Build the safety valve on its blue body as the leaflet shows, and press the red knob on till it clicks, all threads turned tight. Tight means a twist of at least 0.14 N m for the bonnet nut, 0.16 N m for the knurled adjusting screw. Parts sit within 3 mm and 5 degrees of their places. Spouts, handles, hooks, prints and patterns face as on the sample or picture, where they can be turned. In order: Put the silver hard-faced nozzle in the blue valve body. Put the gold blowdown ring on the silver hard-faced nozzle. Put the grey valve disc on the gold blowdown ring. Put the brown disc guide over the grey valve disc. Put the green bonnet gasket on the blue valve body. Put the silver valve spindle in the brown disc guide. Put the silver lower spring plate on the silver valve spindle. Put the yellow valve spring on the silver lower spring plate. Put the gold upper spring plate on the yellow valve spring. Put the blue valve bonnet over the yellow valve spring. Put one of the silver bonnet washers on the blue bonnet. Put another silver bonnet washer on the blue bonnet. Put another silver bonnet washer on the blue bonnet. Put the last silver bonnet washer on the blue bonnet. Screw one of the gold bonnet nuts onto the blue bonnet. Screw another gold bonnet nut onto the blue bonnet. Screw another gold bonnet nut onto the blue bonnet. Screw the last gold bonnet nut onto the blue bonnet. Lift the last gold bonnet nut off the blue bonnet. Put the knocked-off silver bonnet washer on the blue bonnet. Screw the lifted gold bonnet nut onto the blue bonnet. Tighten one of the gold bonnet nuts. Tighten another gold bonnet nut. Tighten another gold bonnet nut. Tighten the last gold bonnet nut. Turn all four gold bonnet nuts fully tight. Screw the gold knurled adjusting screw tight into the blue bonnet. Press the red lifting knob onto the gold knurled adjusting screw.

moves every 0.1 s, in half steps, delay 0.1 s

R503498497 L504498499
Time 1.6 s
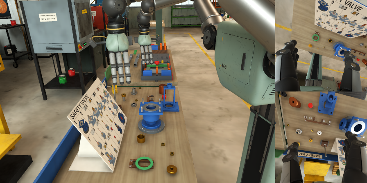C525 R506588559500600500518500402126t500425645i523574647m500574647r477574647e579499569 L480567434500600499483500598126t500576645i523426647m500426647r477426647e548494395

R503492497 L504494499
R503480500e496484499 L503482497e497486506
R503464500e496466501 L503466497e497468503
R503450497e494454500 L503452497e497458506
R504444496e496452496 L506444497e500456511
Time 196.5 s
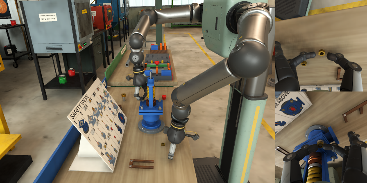C525 R500631511512599493554500584011t500483629i523579645m500512630r477578645e513532580 L531668439487599505469501405028t500524629i523397629m500479631r477398630e574546389

hold
R501498501
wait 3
Ri500499500m500492496 Lt500499500m500501500r500499499
R501498504t500502499m500496499 L503500503t500495500m500505500
R500488517500504500500t500499500i500501500m500500501
R498480538500512500500i500501500m500501500 Lm500505500
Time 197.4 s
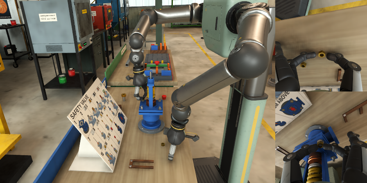C525 R500631511512599493555500584011t500483629i523578645m500511631r477578645e513531580 L531668439487599505469501405023t500522629i523397629m500481630r477399631e573546389

R496484576500534500500t500500499m500503500 L501498501t500497500m500505500
R495492605499556501500t500497500i500510494m500506500r500511494 Lm500505500
R495502610500570500500t500494500i500516490m500509500r500514492 Lt500497500m500505500
R495508607500578500500i500518488m500508500r500514492 Lt500501500m500501500
R497512595500582500500t500497500i500514490r500513491 Lt500499499i500502502m500503498r500499499
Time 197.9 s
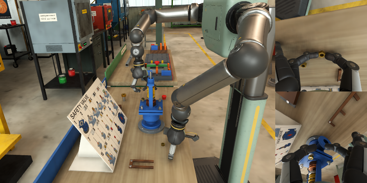C525 R499629534507599488586500551021t500479629i523590639m500518631r477588640e516532604 L531668440487599505469500405014t500518629i523397629m500487631r477399631e573546389

R499512585500582500500r500511492 Lt500497498i500506505m500506496r500502502
R499514582500582500500i500505496r500509493e537514578 L503496500t500495497i500506505m500508495r500506505
R499514576500582500500e534508564 L503492500i500506505r500508506
R500516575500584500500i500502498 L500486500t500494498i500506505m500508497r500508506
R499516571500580500500r500502499 L500478503t500494498i500506505r500506505
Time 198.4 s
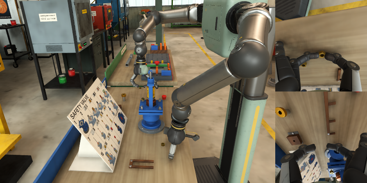C525 R498633557497599487597500476027t500477629i523601630m500521631r477601630e526536628 L531667439487599505469501405012t500518628i523402633m500488629r477406636e574546389

R499516568500580500500i500501499 L500462506500504500500i500506505r500507504
R499516568500582500500 L497444511500508500500i500507505m500509496r500504503
R500514566500582500500 L494424534500516500500r500501501
R500516569500584500500r500501499 L489406561500526500500
R499518568500582500500r500502498e525506526 L484404582500536500500t500494497i500503502m500509495e447464520
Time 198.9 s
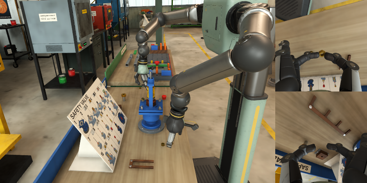C525 R498638575488599493553500415027t500477629i523602629m500521631r477601631e536540640 L530653444487599506460501408011t500517629i523411640m500488631r477413641e575541387

R496520568500582500500e521504522 L480410597500540500500e426464536
R496520568501582501500e521506519 L477418606500536500500e410468551
R499520571501582501500e521508519 L477428609500528500500e408472564
R499520571500582500500e518508516 L478442607500516500500e411476572
R500520572500582500500e518506516 L481456599e420480575
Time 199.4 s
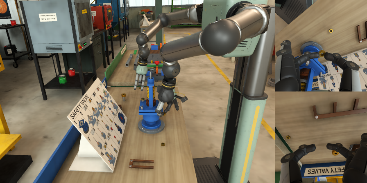C525 R497644594486599503478500402027t500477629i523602629m500521631r477601631e543542647 L524631471489599510434500425011t500517629i523413641m500488631r477413641e557532398

R500522575500582500500 L486474575
R497524581501582501500 L492492547
R497530586501582501500 L498500521
R497532592500580500500
R497536595500572500500
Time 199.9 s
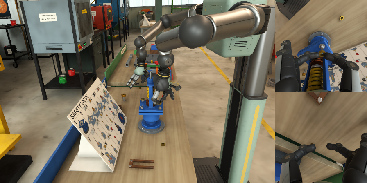C525 R496651617492599512416500445027t500477629i523602629m500521631r477601631e549545651 L522626486490599510434500425011t500517629i523413641m500488631r477413641e543530411

R498540590500560500500
R499536562501536501500
R499528534501516501500 L501500499
R500516511
hold
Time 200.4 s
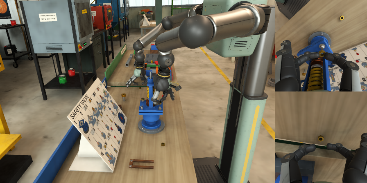C525 R496661635498599514402500481027t500477629i523602629m500521631r477601631e552548653 L522626486489599510434500425011t500517629i523413641m500488631r477413641e543530411

hold
hold
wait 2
R503496497 L503500497
R503496494 L501500496
hold
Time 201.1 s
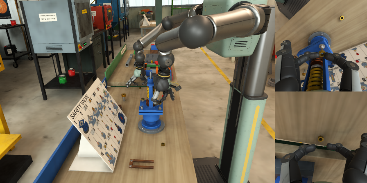C525 R496661634497599514402500480027t500477629i523602629m500521631r477601631e552549652 L522627486489599510434500425011t500517629i523413641m500488631r477413641e543530411

hold
L503498497
hold
L501502499
L501506499
L503508500
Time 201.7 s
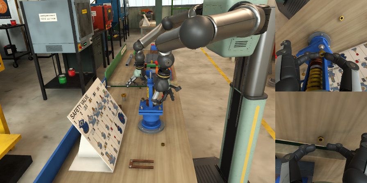C525 R496661634497599514402500480027t500477629i523602629m500521631r477601631e552549652 L522627486490599510434500425011t500517629i523413641m500488631r477413641e543530411

L503510500
L503510500
L501508499
L501508499
L501510499
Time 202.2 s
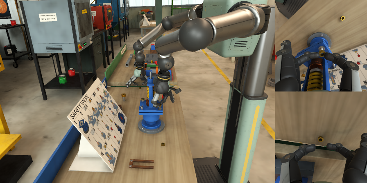C525 R496661634497599514402500480027t500477629i523602629m500521631r477601631e552549652 L522630486489599510434500425011t500517629i523413641m500488631r477413641e543532411

L504510499
L504510499
L503508497
L501498499
hold
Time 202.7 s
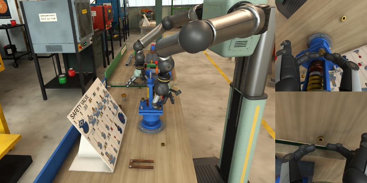C525 R496661634497599514402500480027t500477629i523602629m500521631r477601631e552549652 L522632486489599510434500425011t500517629i523413641m500488630r477413641e543533412

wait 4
Lm500509496
L501500496t500497498m500505498r500499500
Lt500501500m500501500
Lm500499500
hold
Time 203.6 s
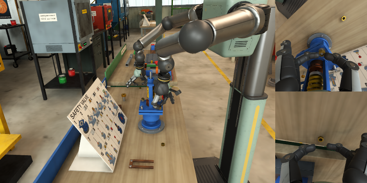C525 R496661634497599514402500480027t500477629i523602629m500521631r477601631e552549652 L522632486489599510434500425012t500517629i523413641m500488630r477412641e543533411

Lt500502500m500498500r500501501
L501500499t500503500m500498500r500502501
Lt500506500i500498499m500493500r500499499
Li500492494m500490500r500492494
Li500489492m500493500r500488492
Lr500488491
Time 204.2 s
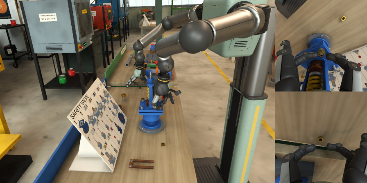C525 R496661634497599514402500480027t500477629i523602629m500521631r477601631e552549652 L522632486490599510434500425023t500522629i523410640m500482630r477411640e543533412

Lr500492493
Li500496496r500495495
L513490496i500496496r500497497
L527478491
L553482477500496500500t500499500i500496496
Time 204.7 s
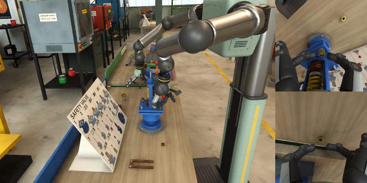C525 R496661634497599514402500480027t500477629i523602629m500521631r477601631e552549652 L522631486490599510434500425028t500524629i523403634m500478630r477399630e543533411

L581500458500492500500
L582532438500490500500r500499500
L558564425500488500500
L517586420500486500500e570538449
L476594420500486500500e556534466
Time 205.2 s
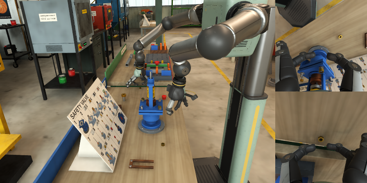C525 R496661634497599514402500480027t500477629i523602629m500521631r477601631e552549652 L538636473489599509439500420027t500523629i523404635m500478630r477397629e556537399

L446588430500488500500e529528486
L433576448500490500500
L440558466
L461540482
L482524493501498501500
